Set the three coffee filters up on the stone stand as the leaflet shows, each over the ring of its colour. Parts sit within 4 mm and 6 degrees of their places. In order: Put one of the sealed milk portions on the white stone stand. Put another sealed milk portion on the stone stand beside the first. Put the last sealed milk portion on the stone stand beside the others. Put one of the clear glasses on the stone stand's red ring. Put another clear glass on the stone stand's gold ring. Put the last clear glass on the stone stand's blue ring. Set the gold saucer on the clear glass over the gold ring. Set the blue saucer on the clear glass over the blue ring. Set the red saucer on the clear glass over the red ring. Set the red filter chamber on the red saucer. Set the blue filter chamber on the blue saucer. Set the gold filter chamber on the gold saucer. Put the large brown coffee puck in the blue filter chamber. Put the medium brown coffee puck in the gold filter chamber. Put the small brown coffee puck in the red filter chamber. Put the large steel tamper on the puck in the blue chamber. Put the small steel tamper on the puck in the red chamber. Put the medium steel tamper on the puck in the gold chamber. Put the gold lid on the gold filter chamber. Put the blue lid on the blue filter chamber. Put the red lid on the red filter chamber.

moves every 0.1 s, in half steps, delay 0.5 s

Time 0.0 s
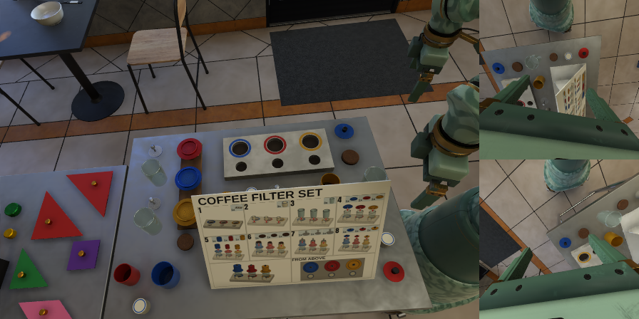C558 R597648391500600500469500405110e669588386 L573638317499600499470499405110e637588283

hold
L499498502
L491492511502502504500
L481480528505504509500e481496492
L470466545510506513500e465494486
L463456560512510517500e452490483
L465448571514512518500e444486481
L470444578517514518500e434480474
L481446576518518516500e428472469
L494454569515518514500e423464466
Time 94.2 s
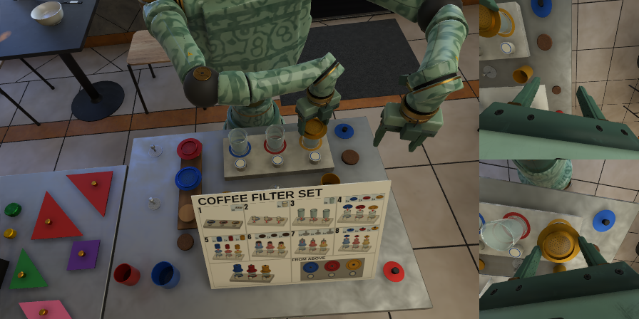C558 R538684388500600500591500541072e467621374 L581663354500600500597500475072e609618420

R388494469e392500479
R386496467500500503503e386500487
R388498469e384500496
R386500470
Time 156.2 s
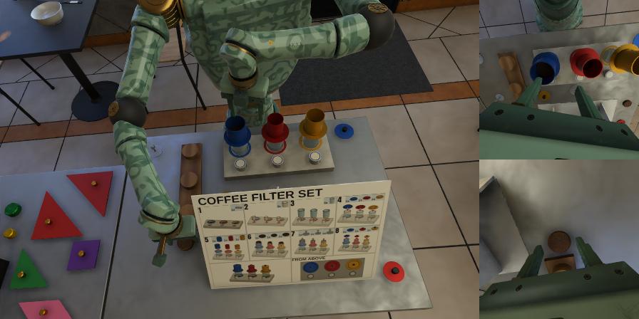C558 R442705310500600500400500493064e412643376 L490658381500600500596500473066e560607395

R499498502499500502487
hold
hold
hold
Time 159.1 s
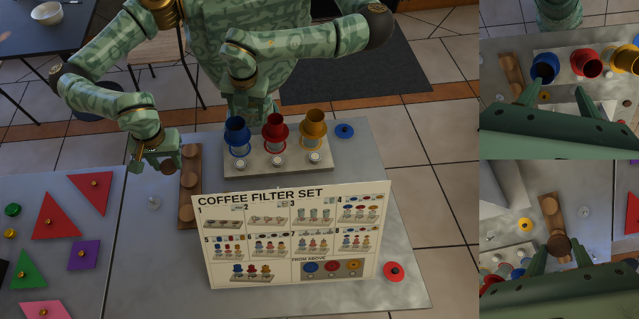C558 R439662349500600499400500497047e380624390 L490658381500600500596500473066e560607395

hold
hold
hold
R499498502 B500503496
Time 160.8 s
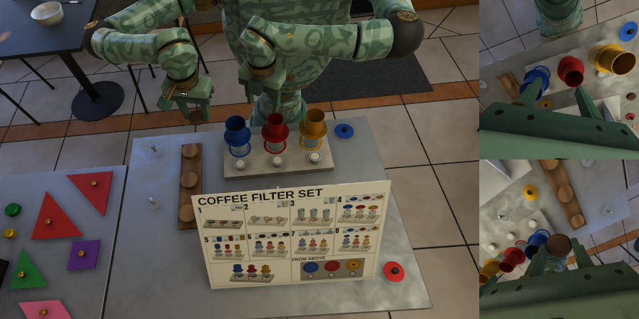C558 R458652379500600500403500522047e398617417 L501658390500600500587500450066e572607387

hold
hold
hold
hold
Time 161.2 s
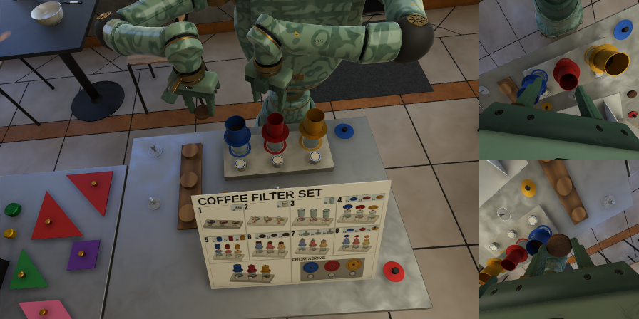C558 R460653382500600500404500527047e404617425 L504658391500600500584500446066e576607383

hold
hold
L511498493
R502498501 L521496483
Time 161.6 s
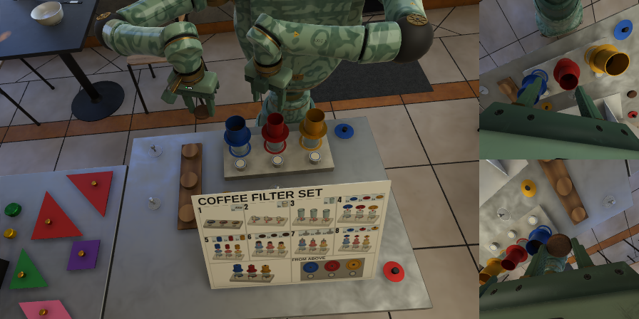C558 R460653382500600500404500527047e404617425 L504658391500600500584500446066e576607384

R514498501 L537494465
R532494502 L554492450
R559490503 L566494438
R580488504 L574496431
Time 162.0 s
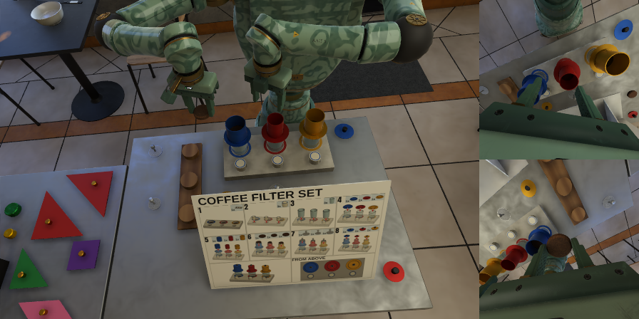C558 R460653382500600500404500527047e404617425 L504658391500600500584500446066e576607384

R598490505 L577500430e571518500
R606490507 L575502429e564522502
R609492506 L574506431
R609494506 L574508431
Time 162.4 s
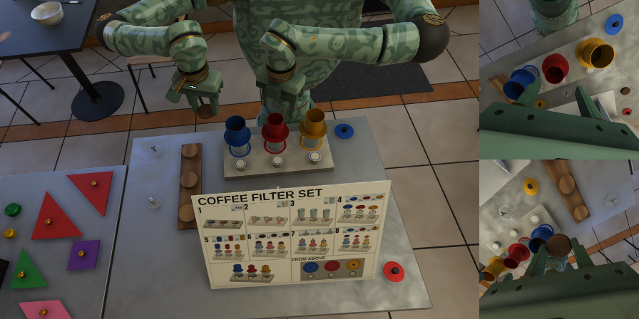C558 R464652382500600500404500527047e405616423 L513657382500600500584500446066e584607383

R609498506 L574512431
R609502506 L573516432
R610504505e595500452 L567516436
R609506506e600506459 L561516444
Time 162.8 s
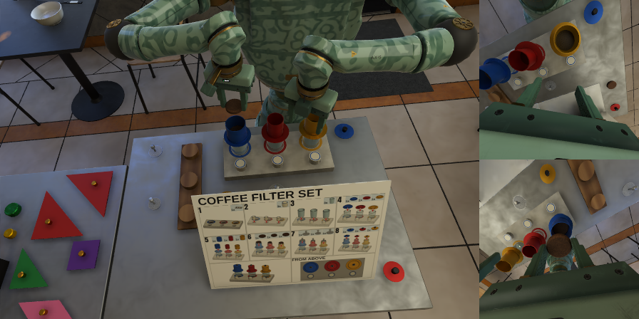C558 R484650384499600500404499527047e416612410 L529657367500600500584500446066e598610382

R609510506 L543512460
R606514507 L527510475
R590520504 L511504489
R570528504
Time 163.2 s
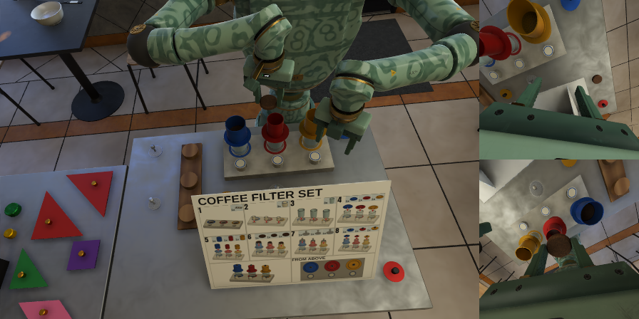C558 R504650385499600500404499527047e435609397 L543660355500600500584500446066e608614384

R542532502
R517530501
R504520501
R500508500
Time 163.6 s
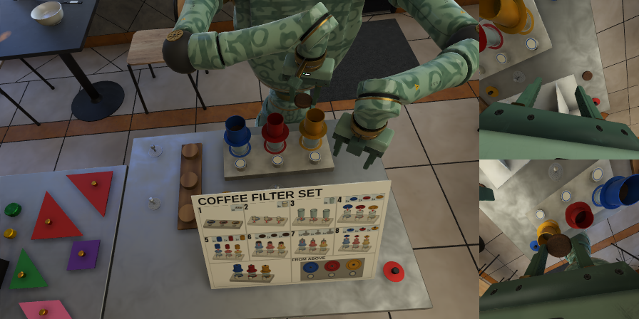C558 R530653387499600501404499527047e456609390 L554663345500600500584500446066e613617385

hold
R500500500
hold
hold
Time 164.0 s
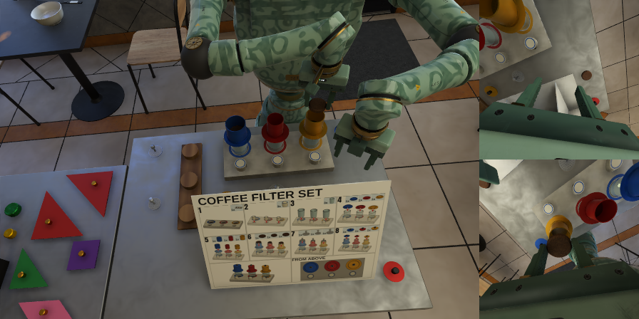C558 R538659387500600500404500527047e466614389 L554663345500600500584500446066e613617385

hold
R499512504
R499524504e502526501
R499530504499502502500
R499528504
R500522503
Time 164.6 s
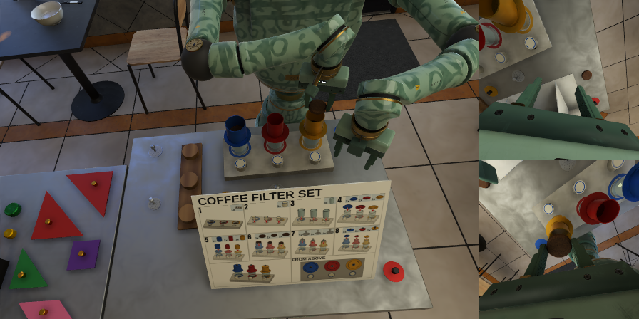C558 R538659387500600500404500527047e466615389 L554663345500600500584500446066e613617385

R500516503
R500514500
R500514500
hold
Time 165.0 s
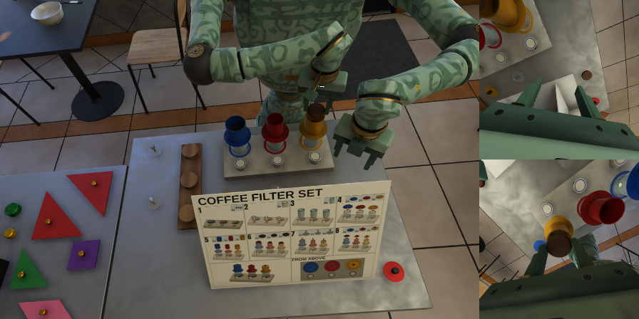C558 R538664388500600500404500528047e466619389 L554663345500600500584500446066e613617385

hold
hold
R500498503500500500513 L514504505499500502500
R499496502 L529512508499502502497
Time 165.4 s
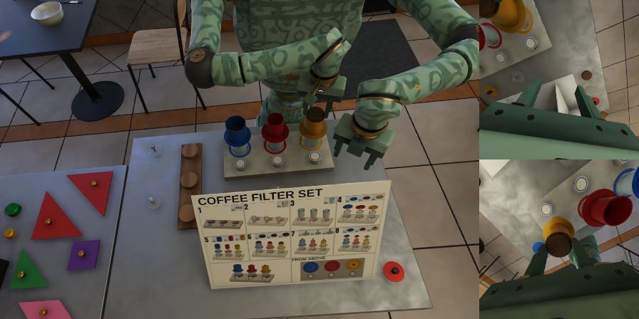C558 R538668388499600500404500528047e466622390 L554663345500600500584500446066e613617385

R500486500 L557528509498502503500
R495474494 L578542505495504504496e568544533
R480466480500506500500 L584558487494504505500
R462466461500512500500 L574570464494504505500
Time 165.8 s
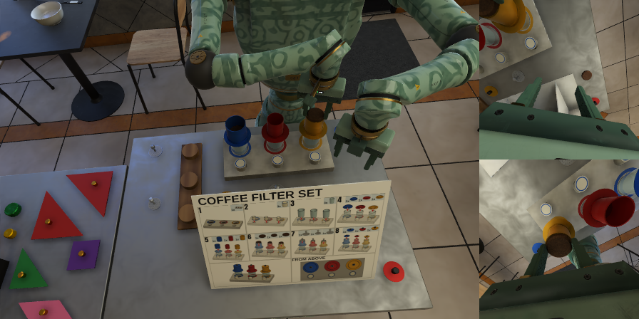C558 R538669388500600500404500528049e466623390 L554663345500600500584500446066e613617385

R441472442500518500500 L551574438494504505500
R430480428500522500500 L527574422492504504500
R423486423500522500500e449502511 L509572421492504504500
R423490423500522500500 L498568428495502504497
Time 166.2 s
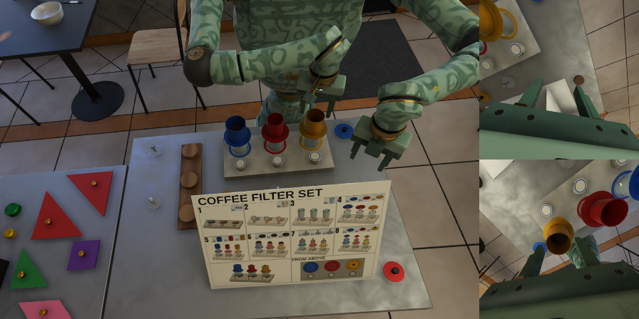C558 R537665387500600500404500528060e465620390 L567670346498600497583500444060e623622390

R423496423500524500500 L496554454496502502500
R425500421500524500500 L496540479
R426502422499524502500 L496522495
R425504424499524502500 L498508499
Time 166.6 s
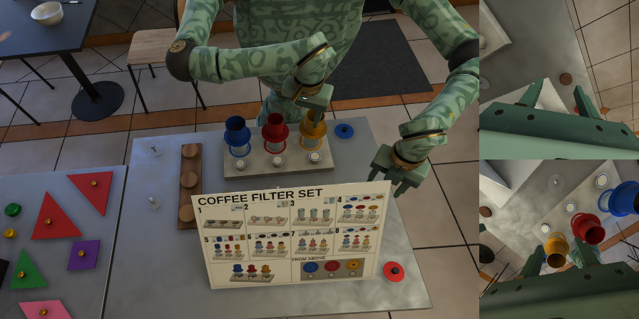C558 R527660376500600500408500539060e456616390 L576684335494600493582501442060e626633394

R428508426497522500500
R435512434497520500500
R454510452499514502500
R472506471499508502500
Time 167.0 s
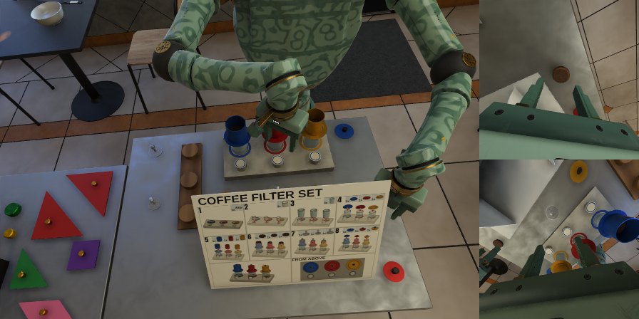C558 R509659356500600501417500556060e448617393 L576697325493599492581501441057e617639392

R490502487
R497500498
L499500502
hold
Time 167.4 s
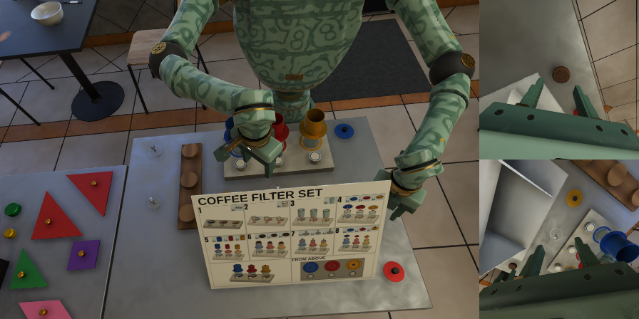C558 R494661341500600501427500568060e445618393 L576697324493599491581500441057e617639392

hold
hold
L502508501
L503518502
L504532501
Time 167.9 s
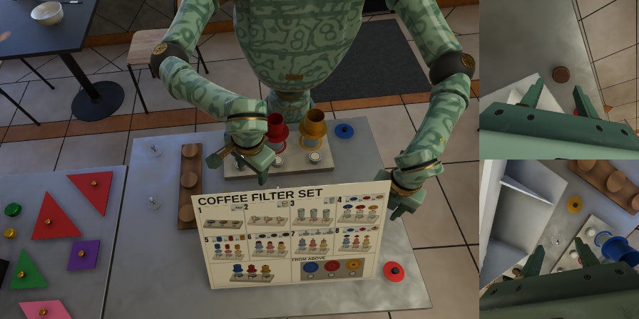C558 R492662339500600500429500570060e446618393 L576697324493599491581500441057e617639392

L504542501
L502538501
L500526503498500499491
L500512500
L500504500
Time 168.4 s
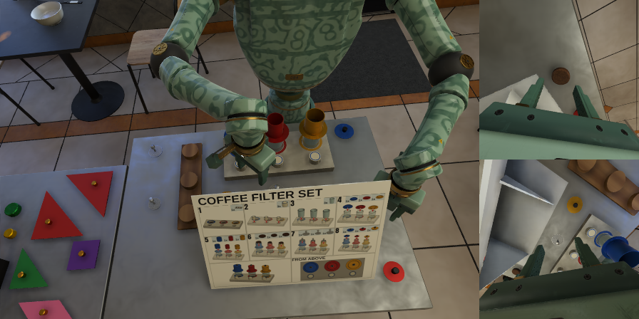C558 R492662339500600500429500570060e446618393 L576699324493599491581500441057e616640392

hold
hold
L502498501500500500487
hold
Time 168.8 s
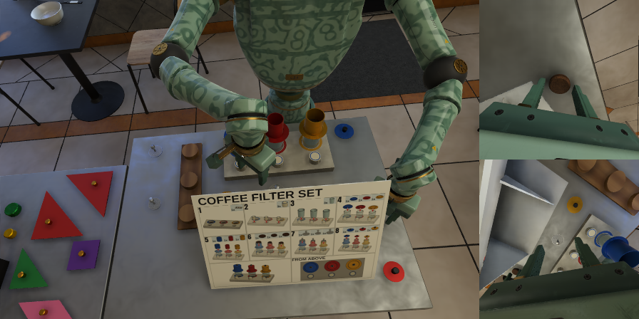C558 R492662339500600500429500570060e446618393 L577707324493599491581500441048e615644393

hold
hold
L499500502500500500493
L499500502500500500504
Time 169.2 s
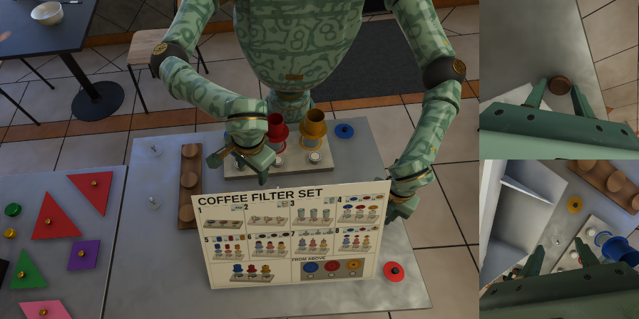C558 R492662339500600500429500570060e446618393 L577708324493599490581500441040e614644393

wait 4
L500484503
L501468506
L502452524
L500442548
L501440574
L499444593502500501500
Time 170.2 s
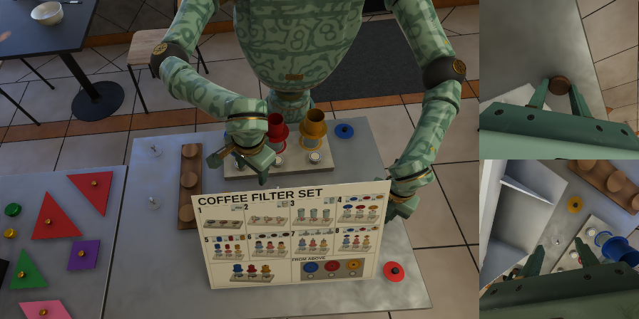C558 R492662339500600500429500570060e446618393 L577707325493599491581500441040e614644393

L494446599
L488444600
L481440596
L473440593
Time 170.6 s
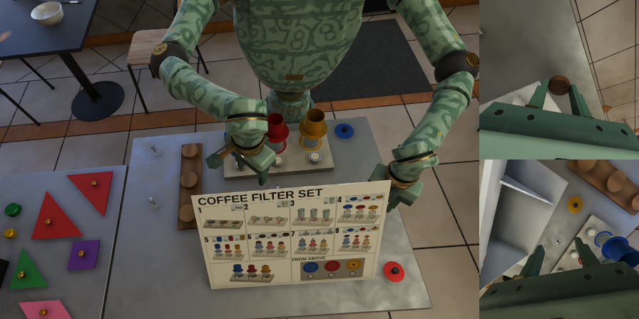C558 R492662338500600500429500570060e446618393 L577699329493599490581499441040e622641395

L466438590
L458438587
L447438581
L440438575
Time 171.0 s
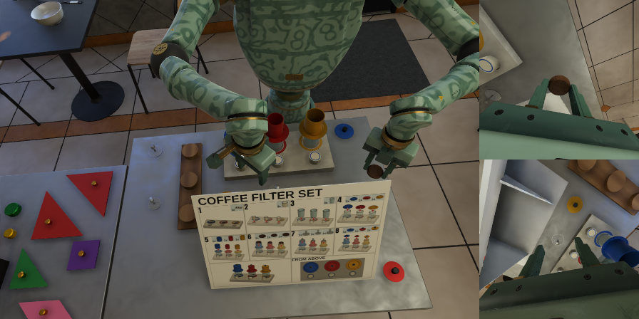C558 R492662339500600500429500570060e446618393 L575685351493599489581499441040e635636401

L430438564
L420442557
L409456548
L400468541e399462454
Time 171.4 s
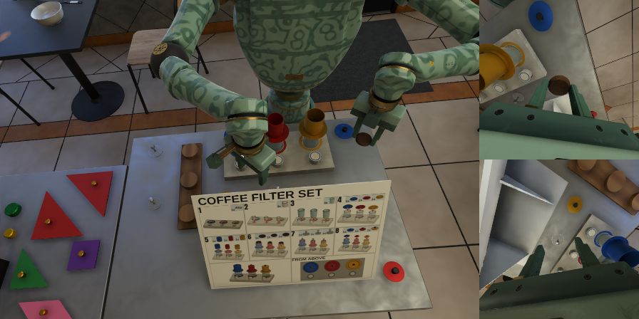C558 R492662339500600500429500570060e446618393 L567672369493599489581500441040e638628401

L393476531e391470461
L390480521500500500500e386474470
L387482511e385484479
L391488504
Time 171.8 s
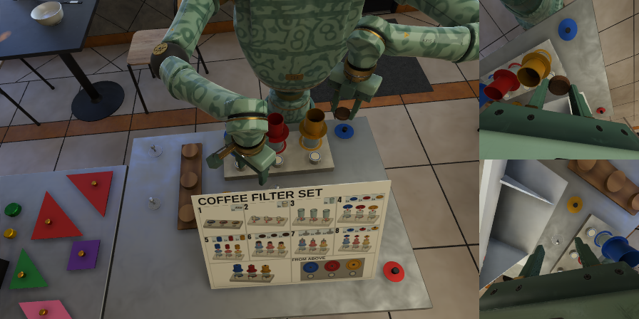C558 R492662339500600500429500570060e446618393 L551660382493599490581500441040e629617392

L406498498
L427508496
L456518498
L478524498
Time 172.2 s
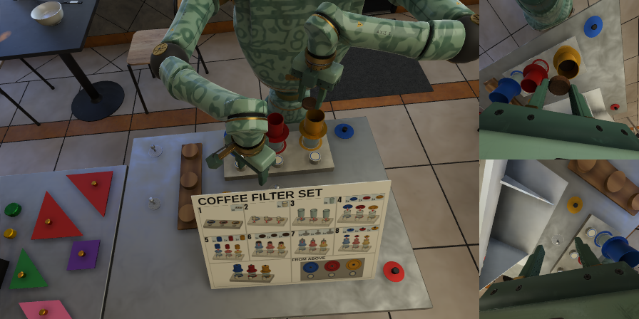C558 R492662338500600500429500570060e446618393 L532656387494599490581500441040e607610384

L493520499
hold
L500502500
hold
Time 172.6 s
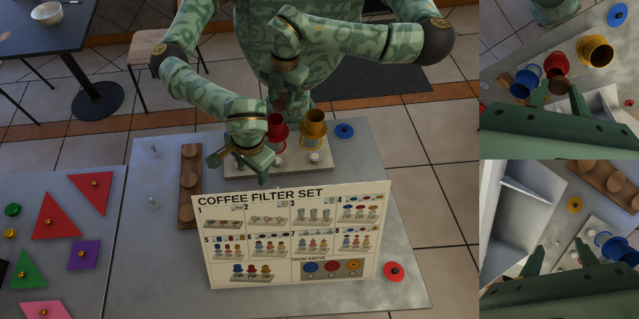C558 R492662339500600500429500570060e446619393 L512655387494599490581499441040e587608382

hold
L502500501
hold
hold
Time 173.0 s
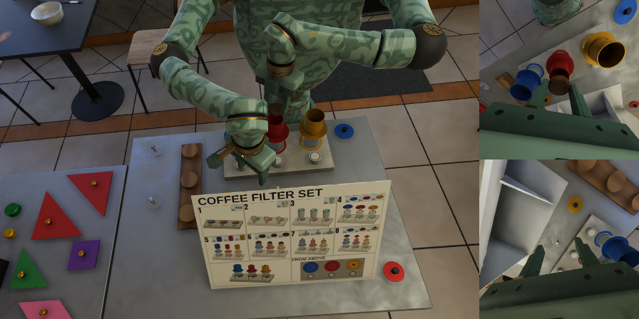C558 R492662339500600500429500570060e446619393 L509659386493599490581500441040e584611382

hold
L497512500
L497524498e497526500
L498530499e499532502
L500528500
L500522500
L499516502
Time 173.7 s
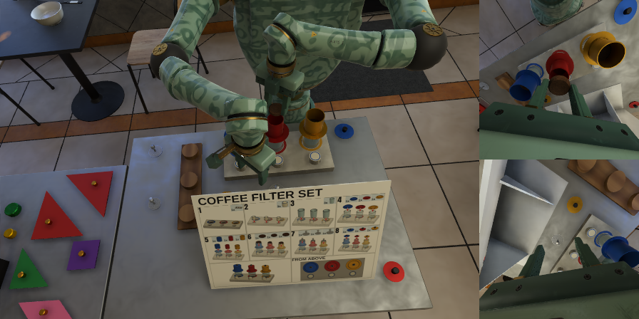C558 R492662339500600500429500570060e446619393 L509659386493599490581500441040e584612382

L499510502
L499510502
L502506501
L502502501
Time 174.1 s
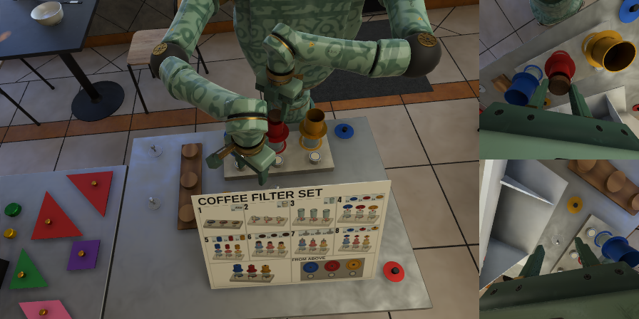C558 R492662339500600500429500570060e446618393 L509665386493599490581500441040e584617382

hold
hold
R508508503500502500500 L500498500500500500514
R515520509 L500496500
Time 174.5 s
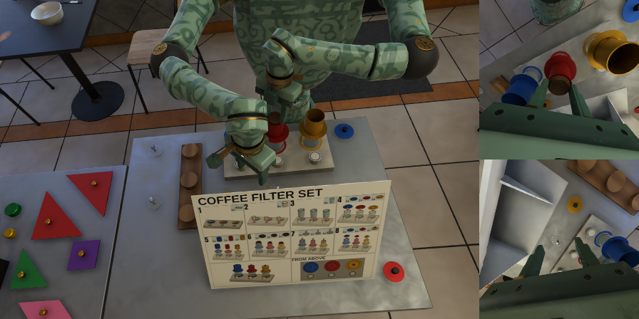C558 R492662339500600500429500570060e446618393 L509668386493599490581500441040e584619383

R529538518 L503486500
R540556523500502500490 L510474500
R549570528 L534466501501500498500
R552578528500502500480 L561466499
R544578524 L588474497504500498500e583486501
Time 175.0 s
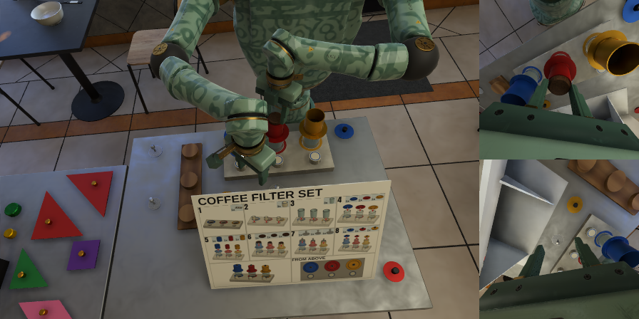C558 R493662339500600500429500570060e446619393 L509668386493599490581500441054e584619383

R534572519500502500490 L606482497505500496500e603494507
R519556512 L614488497505500496500e607496515
R506536505 L616490497505500496500e610494525
R502518501 L616492497505500496500e608498533
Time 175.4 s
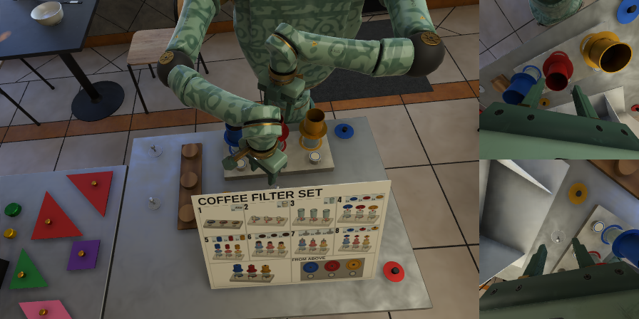C558 R500674343500600500430500571050e448625393 L512664386493599490581500441054e587615382

L615496498504500495500e602500541
L615500498505500494500e602504549
R499500502 L616502497506500495500
L616506497505500496500
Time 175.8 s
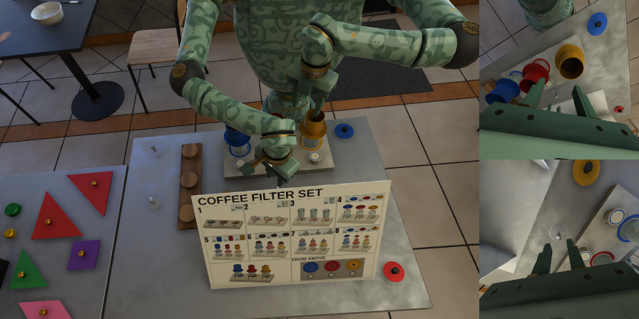C558 R508689347499600500431499572030e453634394 L533660385494600493581500441054e607613384

L615506496504500495500
L609510496504500495500
R500498500 L600510499505500496500
L574510499
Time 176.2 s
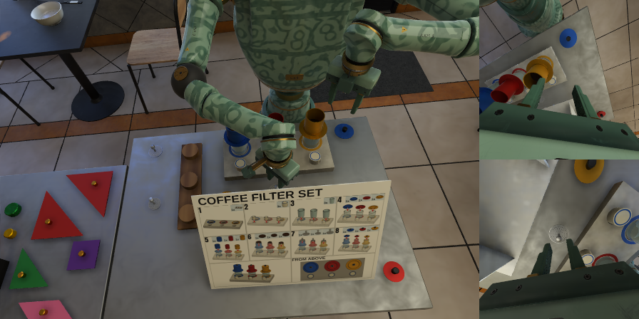C558 R508691347500600500431500572030e453636395 L557658384496600495581500441054e630614393

L548506500502500497500
L523502500
hold
hold
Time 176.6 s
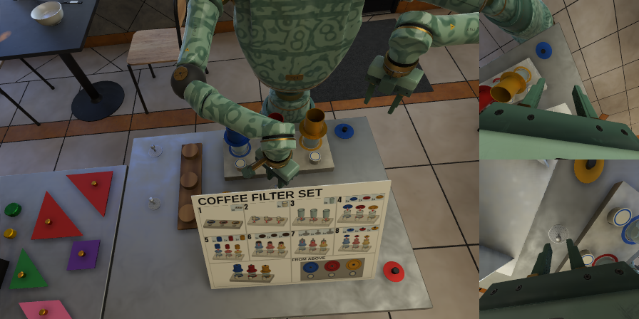C558 R508691347500600500431500572030e453636395 L580660384498600498581500441054e649615408

hold
R502508501
R503520502
R503536502
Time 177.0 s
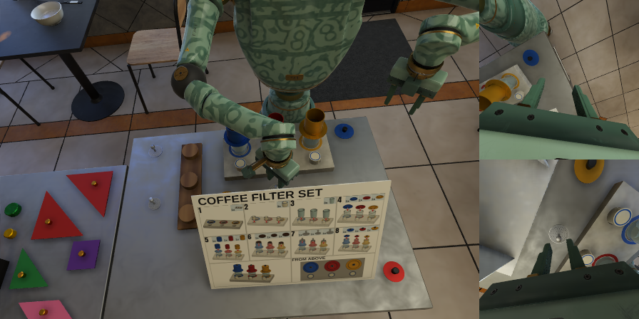C558 R508691347500600500431500572030e453636395 L592661384499600500581500441054e655615417

R503544502
R502540501
R500528503498500499490
R499514502
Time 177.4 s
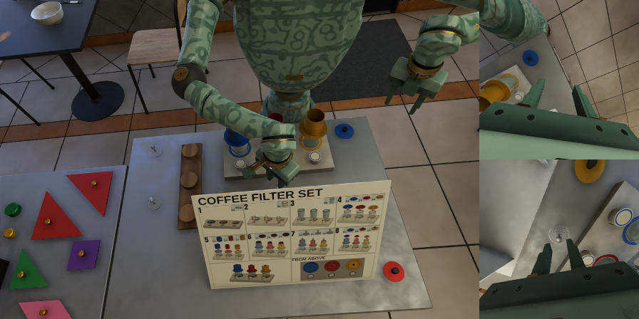C558 R508692347500600500431500572030e453636395 L592661384500600500581500441054e655615417

hold
R500500500
R502500501500500500489
hold
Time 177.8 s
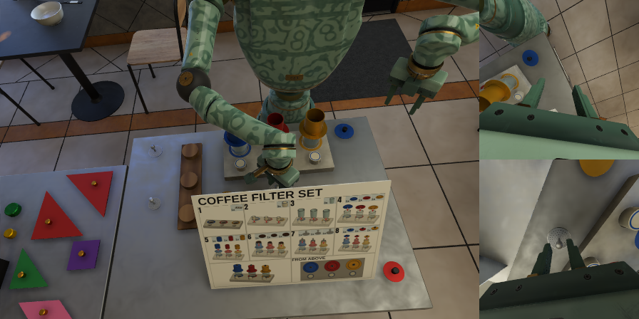C558 R509701347500600500431500572025e455641396 L592661384500600500581500441054e655615417

hold
hold
R500500500500500500495
hold
